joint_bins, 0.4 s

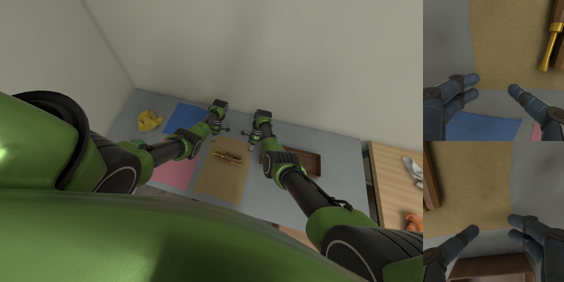R joints -13 32 37 9 -108 13, 535 -101 849, 0 0 -100, 100 0 0, 38, tips 0 -28 145, 12 27 146, -12 27 147. L joints -10 28 44 7 -112 10, 528 131 850, 0 0 -100, -100 -1 0, 38, tips 0 28 145, 12 -27 146, -12 -27 146. Torso joints 786. Base. Head 18 66. Camera 92 18 1769, 39 13 -91, 30 -95 0

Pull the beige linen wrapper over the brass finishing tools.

128 127 129 128 128 128 77 128 128 128 128 128 128 128 128 128 128 128 128 128 128 128 78 128 128 128 128 128 128 128 128 128 121 128 128 128 128 128
